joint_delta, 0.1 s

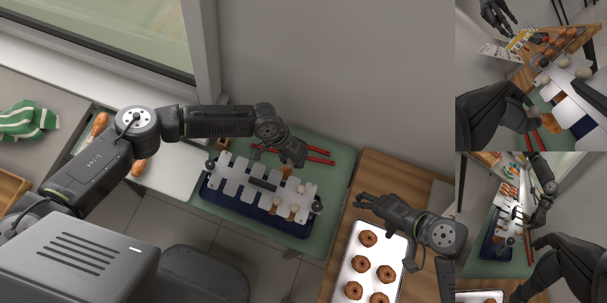R joints 105 93 -114 108 116 -57 -55, 410 -378 1032, 0 0 -100, 50 86 0, 81, tips 13 -11 103, 20 88 105, 5 90 105, -9 34 55, -18 33 50. L joints 71 0 -91 61 95 -48 -38, 505 -162 925, 0 -1 -100, 0 100 -1, 9, tips 12 -24 104, 13 -55 105, 6 -37 54, -8 -35 48, -18 -35 44. Torso joints 802. Base. Camera 159 -131 1839, 32 15 -93, 38 -92 -2

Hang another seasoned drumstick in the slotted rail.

R500500500501500500501500t500500500i501501499m500500500r500500500l501500499 L501518486552477515545491t500493498i501507498m500500500r500500500l501500500 B500500500
